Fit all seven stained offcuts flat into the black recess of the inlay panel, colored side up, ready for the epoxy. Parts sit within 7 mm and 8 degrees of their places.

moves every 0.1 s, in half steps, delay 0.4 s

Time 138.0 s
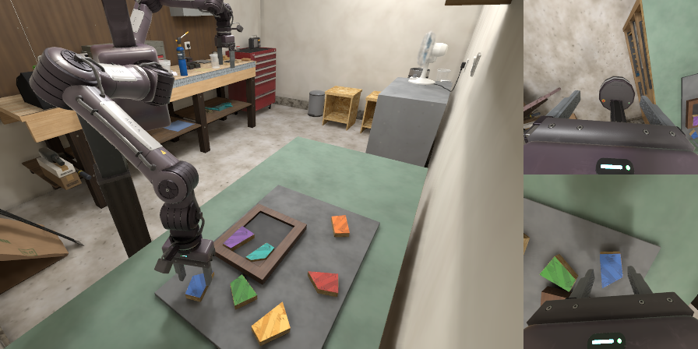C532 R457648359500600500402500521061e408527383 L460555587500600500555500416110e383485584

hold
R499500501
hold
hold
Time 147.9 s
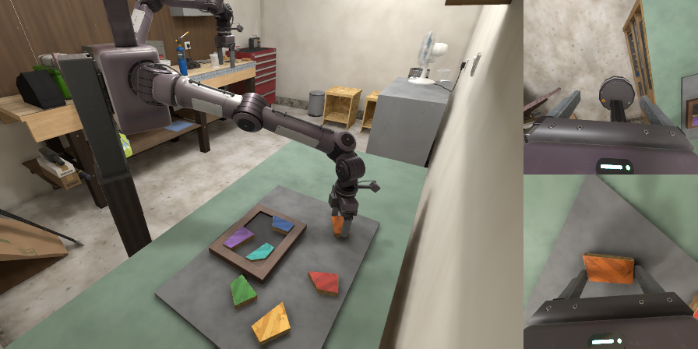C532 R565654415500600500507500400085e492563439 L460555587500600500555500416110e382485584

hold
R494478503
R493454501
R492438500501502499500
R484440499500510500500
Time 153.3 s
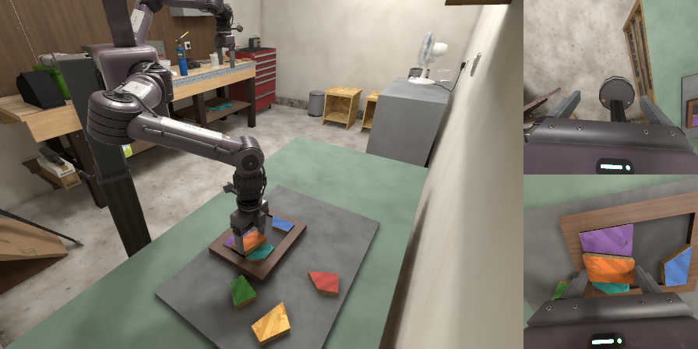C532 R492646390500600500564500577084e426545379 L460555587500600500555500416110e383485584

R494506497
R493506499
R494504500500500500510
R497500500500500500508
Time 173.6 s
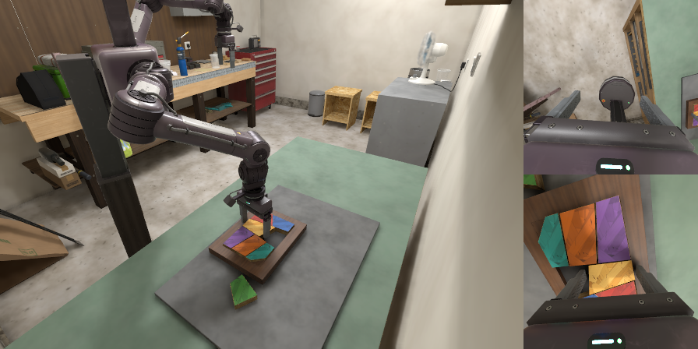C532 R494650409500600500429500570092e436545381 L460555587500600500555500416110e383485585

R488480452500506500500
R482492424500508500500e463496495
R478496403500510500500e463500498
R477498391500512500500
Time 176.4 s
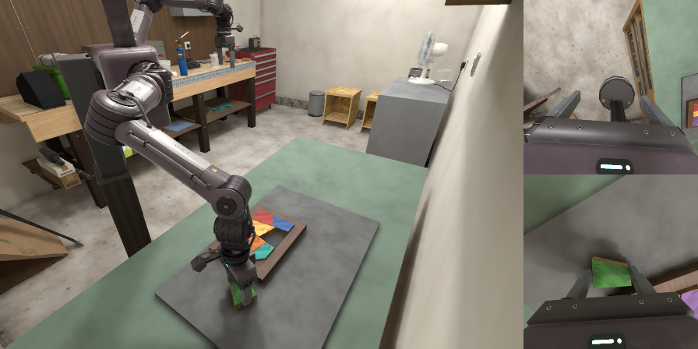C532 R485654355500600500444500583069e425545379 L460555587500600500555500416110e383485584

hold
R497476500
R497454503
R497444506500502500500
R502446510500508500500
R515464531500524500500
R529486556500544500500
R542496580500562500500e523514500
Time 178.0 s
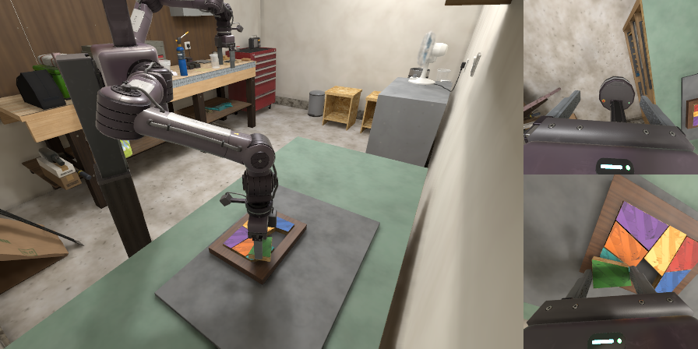C532 R501641386500600500525500597069e435543381 L460555587500600500555500416110e383485585

R501508507
R499504501
R497502500500500500500
hold
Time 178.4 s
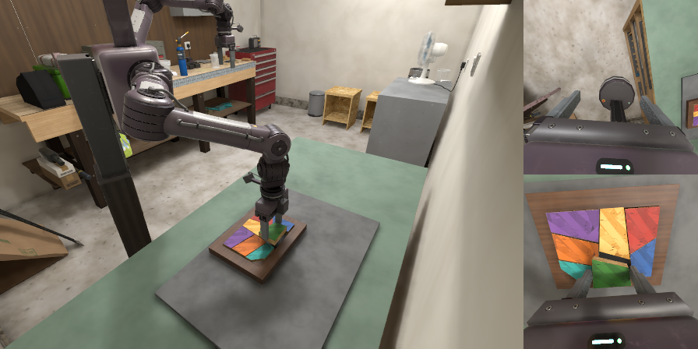C532 R508643400500600500559500581069e442545382 L460555587500600500555500416110e383485585

hold
hold
hold
R497498500
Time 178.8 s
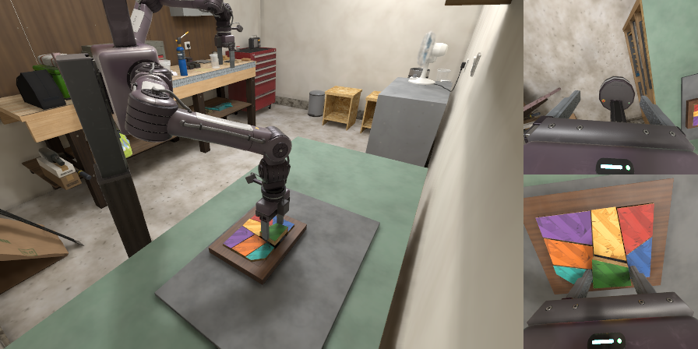C532 R509644400500600500560500580069e443545383 L460554587500600500555500416110e383485585

R497502500
R499504501
R499506501
R496506501
R494506503
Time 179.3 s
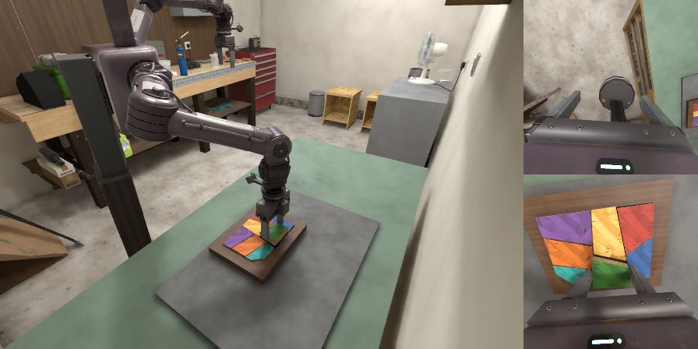C532 R509645400500600500560500580069e443545383 L460555587500600500555500416110e383485585

R494506503500498500500
R496506501
R497506500
R499504499
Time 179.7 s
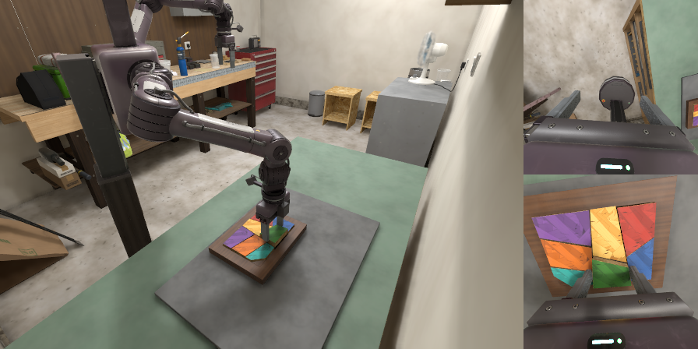C532 R508647400500600500560500580069e444545383 L460555587500600500555500416110e383485585

hold
hold
hold
R497498500499500499510
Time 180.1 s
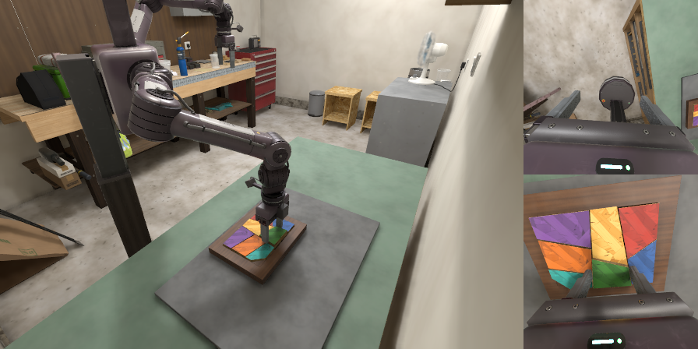C532 R508648400500600500559500581069e444545383 L460555587500600500555500416110e383485585

R499498501499500499508
hold
hold
R497498500
hold
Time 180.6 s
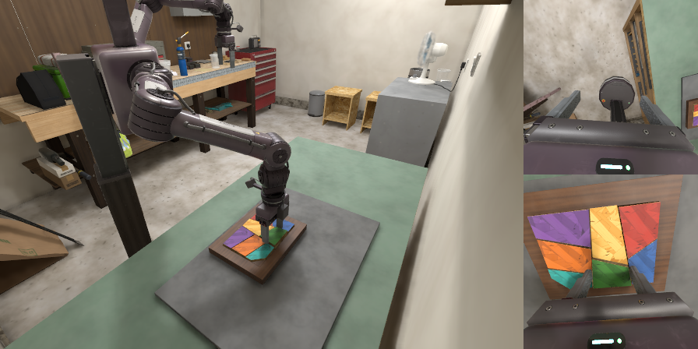C532 R508648400500600500559500581069e444545383 L460555587500600500555500416110e383485585

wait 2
R497492500
R496482501
R499460504
R500438506500500500533
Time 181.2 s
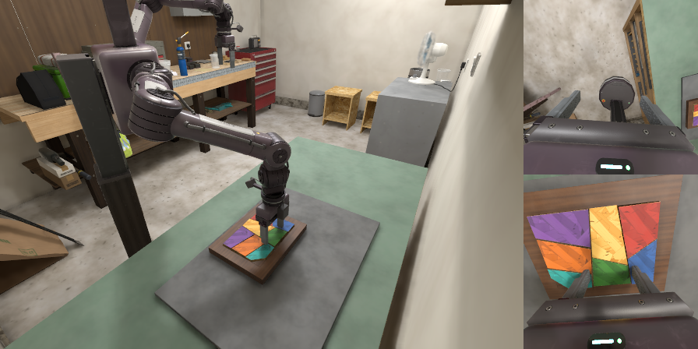C532 R508648400500600499559500581077e444545383 L460555587500600500555500416110e383485585

R502426510
R504420513e501484501 Le504500499
R506424514e506474503
R506434514e511472506
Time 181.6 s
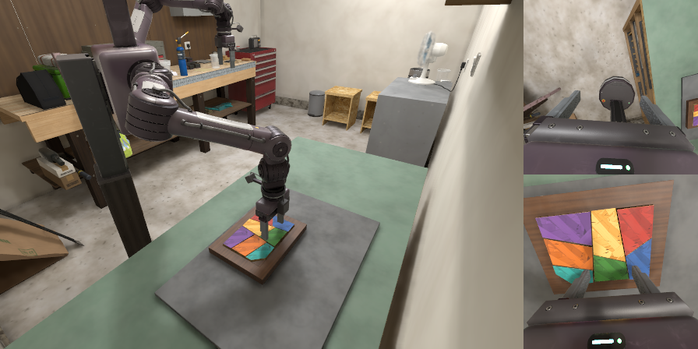C532 R509640401500600499559500581077e442545382 L460555587500600500555500416110e383485585

R503454511e511480506
R501476507
R499490504
R499496501
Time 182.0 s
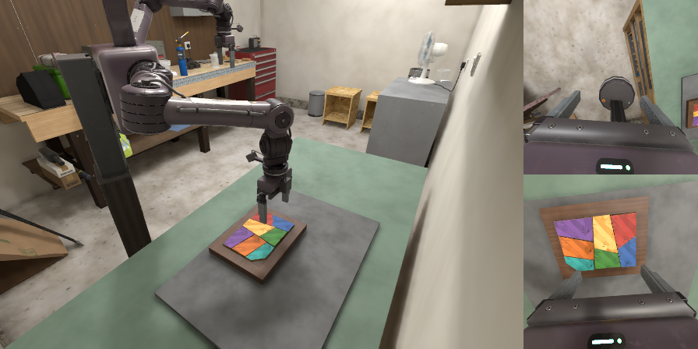C532 R510626403500600500559500581110e441541382 L460555587500600500555500416110e383485585

hold
hold
hold
hold
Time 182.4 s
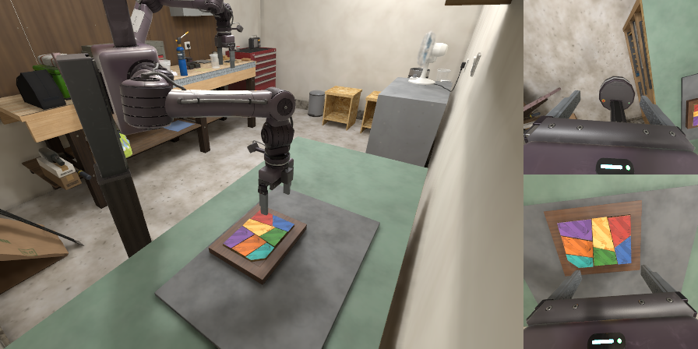C532 R511621405500600499559500581110e442539383 L460555587500600500555500416110e383485585

hold
hold
hold
hold
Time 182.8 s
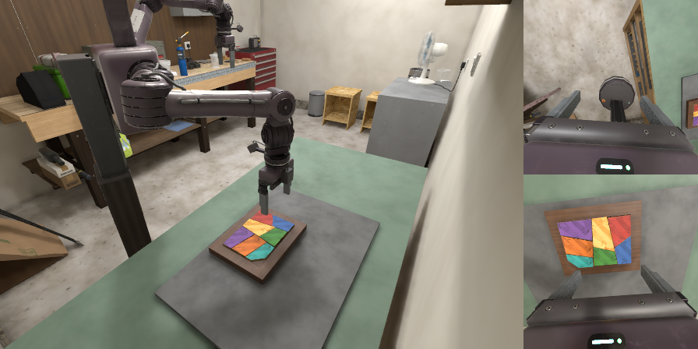C532 R511621405500600499559500581110e442539383 L460555587500600500555500416110e383485585

hold
hold
hold
hold
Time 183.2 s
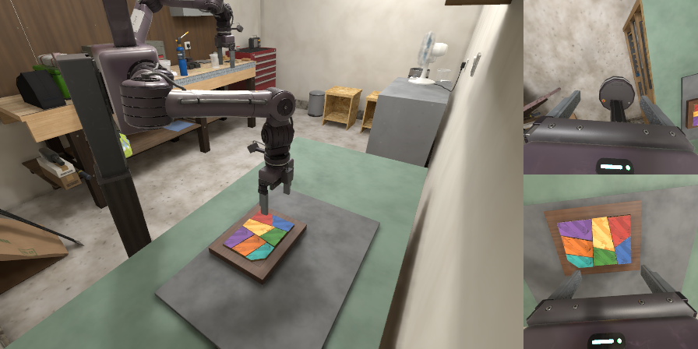C532 R511621405500600499559500581110e442539383 L460555587500600500555500416110e383485585

done
